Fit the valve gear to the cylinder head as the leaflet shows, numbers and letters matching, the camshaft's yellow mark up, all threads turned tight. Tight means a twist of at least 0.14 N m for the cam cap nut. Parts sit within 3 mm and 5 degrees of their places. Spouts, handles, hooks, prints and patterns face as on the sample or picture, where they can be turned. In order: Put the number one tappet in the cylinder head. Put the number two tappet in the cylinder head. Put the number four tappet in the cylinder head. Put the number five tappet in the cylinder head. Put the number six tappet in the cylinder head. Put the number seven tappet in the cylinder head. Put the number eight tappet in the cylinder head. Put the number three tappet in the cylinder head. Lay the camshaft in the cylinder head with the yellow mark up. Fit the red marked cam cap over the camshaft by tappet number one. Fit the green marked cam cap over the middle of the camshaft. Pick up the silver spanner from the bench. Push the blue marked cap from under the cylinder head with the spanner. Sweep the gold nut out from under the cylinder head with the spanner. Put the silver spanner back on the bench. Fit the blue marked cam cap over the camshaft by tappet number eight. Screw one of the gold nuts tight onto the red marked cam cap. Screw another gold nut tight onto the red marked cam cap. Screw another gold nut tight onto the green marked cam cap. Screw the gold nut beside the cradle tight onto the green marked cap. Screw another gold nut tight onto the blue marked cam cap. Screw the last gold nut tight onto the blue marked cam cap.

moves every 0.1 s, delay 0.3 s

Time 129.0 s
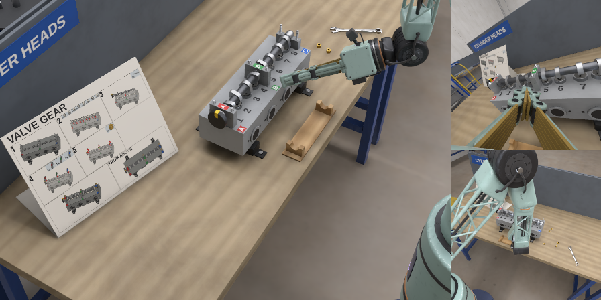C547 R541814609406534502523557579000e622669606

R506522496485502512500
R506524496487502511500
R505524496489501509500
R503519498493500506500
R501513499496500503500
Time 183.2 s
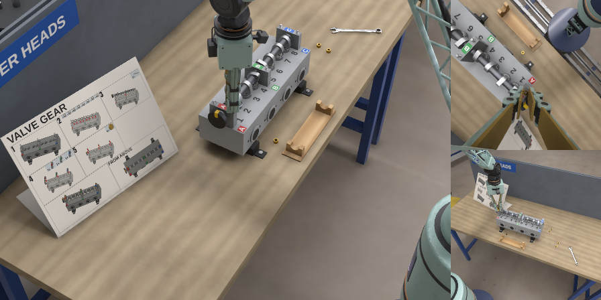C547 R501804578500600500527500404019e576640533

R500500500500460500500
R500500500500460500500
R500500500500460500500
R500500500500461500500
R499500500500461500500
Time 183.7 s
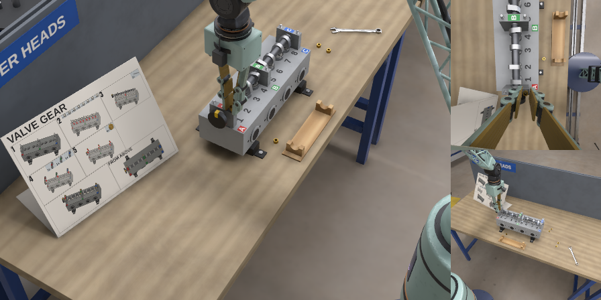C547 R501804578500600500586500449020e575640533

R500500500500460500500
R500500500500460500500
R500500500500460500500
R500500500500460500500
R500500500500460500500
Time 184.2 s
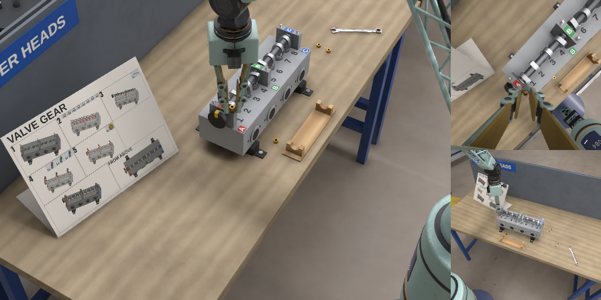C547 R501804578500600500597500523020e575640533

R500500500500461500500
R500500500500461500500
R500500500500460500500
R500500500500460500500
R500500500500460500500
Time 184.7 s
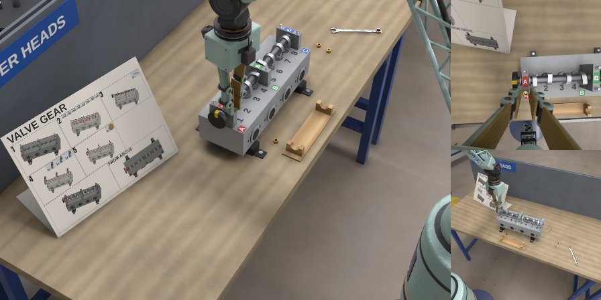C547 R501804578500600500555500584020e575640533

R500500500500461500500
R500500500500461500500
R500500500500460500500
R500500500500460500500
R500500500500460500500
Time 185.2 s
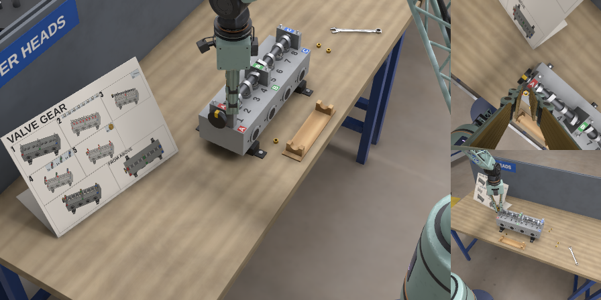C547 R501804578500600500482500598020e575640533

R500500500500460500500
R500500500500460500500
R500500500500461500500
R500500500500461500500
R500500500500460500500
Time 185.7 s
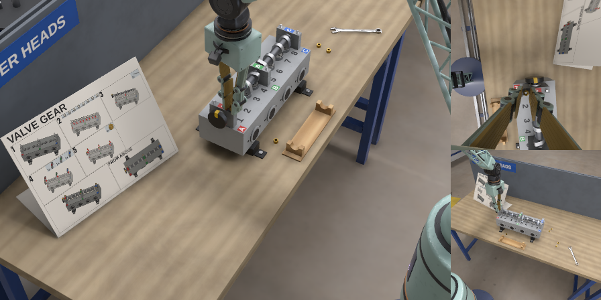C547 R501804578500600500423500564020e575640533

R500500500500460500500
R500500500500467500480
R500500500500480500500
hold
R500500500500502500500
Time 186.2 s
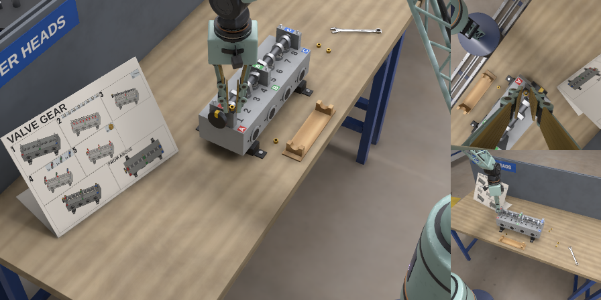C547 R501804578500600500401500489019e575640532

R500500500500512500500
R500500500500527500500
R500500500500537500500
R500500500500540500500
R500500500500540500500
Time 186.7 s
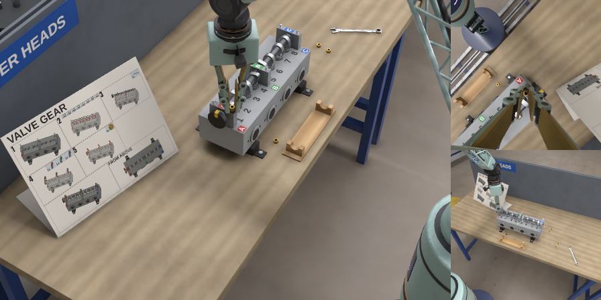C547 R501804578500600500400500503013e575640532

R500500500500540500500
R500500500500540500500
R500500500500540500500
R500500500500540500500
R500500500500540500500
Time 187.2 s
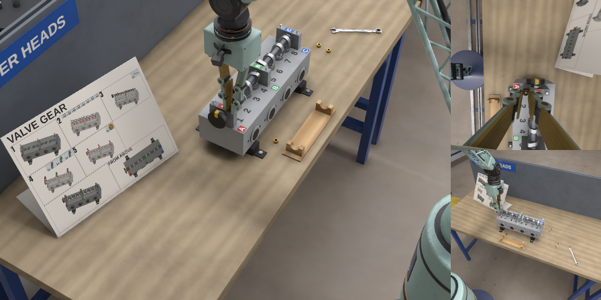C547 R501804578500600500425500566013e575640533

R500500500500540500500
R500500500500540500500
R500500500500540500500
R500500500500540500500
R500500500500540500500
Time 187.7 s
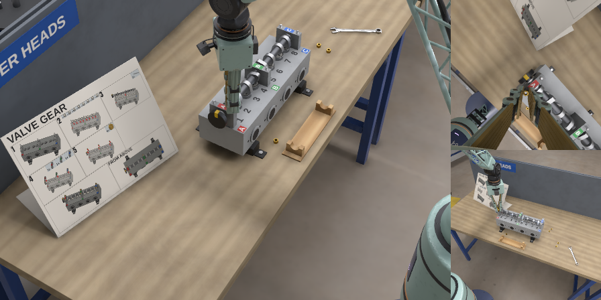C547 R501804578500600500500500600013e575640533

R500500500500540500500
R500500500500540500500
R500500500500540500500
R500500500500541500500
R500500500500541500500
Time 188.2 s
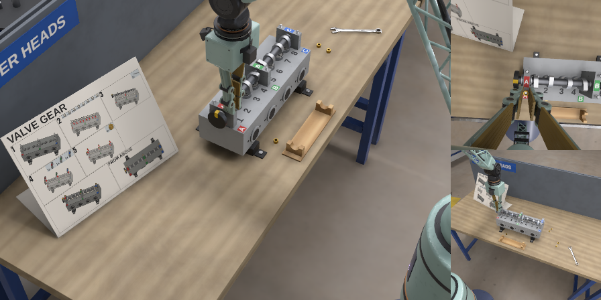C547 R501804578500600500570500572013e575640533

R500500500500540500500
R500501500500540500500
R500501500500540500500
R500501500500540500500
R500500500500540500500
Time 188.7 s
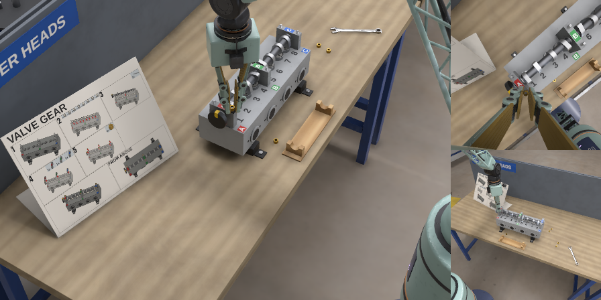C547 R501804578500600500600500503013e575640533

R500500500500540500500
R500500500500540500500
R500501500500540500500
R500501500500540500500
R500501500500540500500
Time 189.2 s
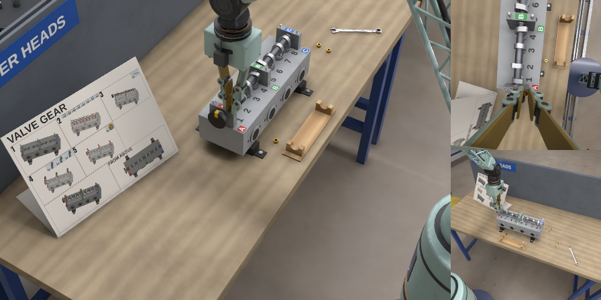C547 R501804578500600500574500432013e575640533

R500501500500540500500
R500501500500540500500
R500501500500540500500
R500501500500539500500
R500500500500526500500
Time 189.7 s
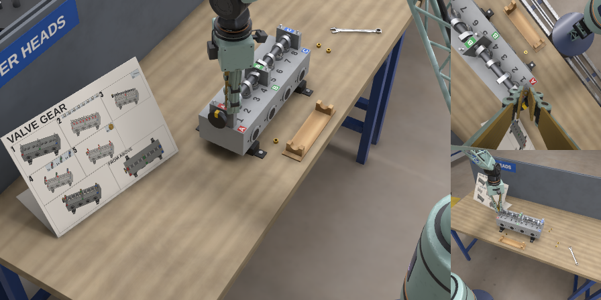C547 R501805578500600500505500400013e575640533

R500500500500510500500
hold
hold
R500500500500497500510
R500500500500492500507
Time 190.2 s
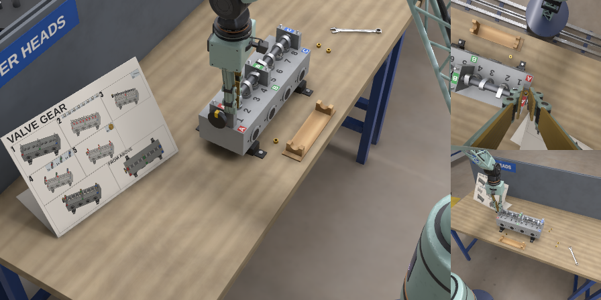C547 R501805578500600500467500406013e575640533

R500500500500479500500
R500500500500466500500
R500500500500460500500
R500500500500459500500
R500500500500459500500
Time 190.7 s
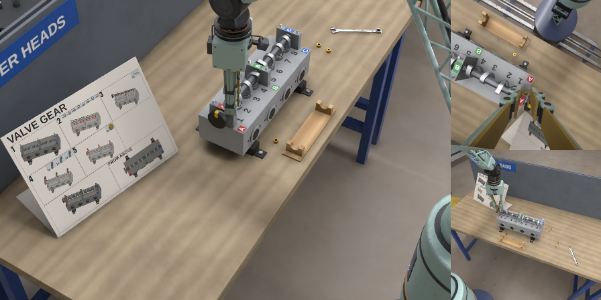C547 R501805578500600500497500400020e575640533

R500500500500459500500
R500500500500460500500
R500500500500460500500
R500500500500460500500
R500500500500459500500
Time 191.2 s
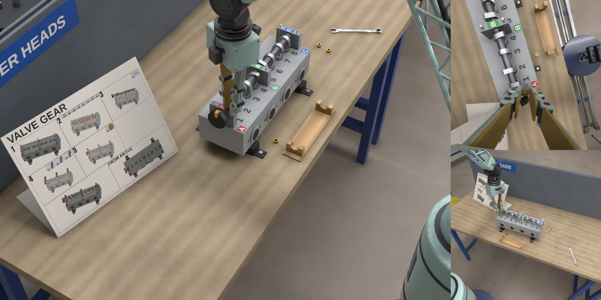C547 R501805578500600500568500427020e575640533

R500500500500459500500
R500500500500460500500
R500500500500460500500
R500500500500460500500
R500500501500459500500
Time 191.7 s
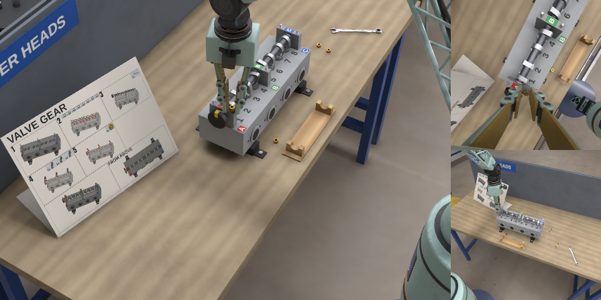C547 R501805578500600500600500496020e575640533

R500500501500459500500
R500500500500460500500
R500500500501460500500
R500500500501459500500
R500500500500459500500
